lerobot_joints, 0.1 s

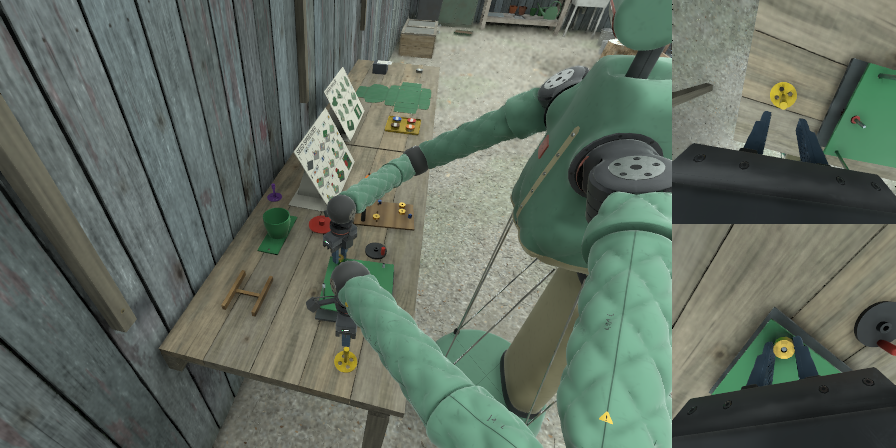R joints 46 19 -68 101 49 -101 103, 662 70 65, 0 -1 -100, -55 -84 0, 26. L joints 70 74 -93 125 72 -74 58, 565 396 140, 0 -1 -100, 9 -100 1, 36. Torso joints 810. Base. Camera 484 890 944, 17 -73 -66, -97 -24 2
{"right_j1.pos": 46.2, "right_j2.pos": 19.2, "right_j3.pos": -68.0, "right_j4.pos": 101.3, "right_j5.pos": 49.5, "right_j6.pos": -100.6, "right_j7.pos": 103.2, "right_grip.pos": 24, "left_j1.pos": 69.7, "left_j2.pos": 74.5, "left_j3.pos": -93.0, "left_j4.pos": 124.8, "left_j5.pos": 71.9, "left_j6.pos": -74.4, "left_j7.pos": 58.3, "left_grip.pos": 33, "t1.pos": 810.5, "forward.pos": 0.0, "left.pos": 0.0, "turn_left.pos": 0.0}

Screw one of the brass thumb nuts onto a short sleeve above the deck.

{"right_j1.pos": 41.6, "right_j2.pos": 17.4, "right_j3.pos": -62.3, "right_j4.pos": 101.2, "right_j5.pos": 45.2, "right_j6.pos": -103.9, "right_j7.pos": 129.1, "right_grip.pos": 0, "left_j1.pos": 69.8, "left_j2.pos": 74.5, "left_j3.pos": -93.0, "left_j4.pos": 124.8, "left_j5.pos": 71.9, "left_j6.pos": -74.4, "left_j7.pos": 58.3, "left_grip.pos": 33, "t1.pos": 810.0, "forward.pos": 0.0, "left.pos": -0.1, "turn_left.pos": 0.0}
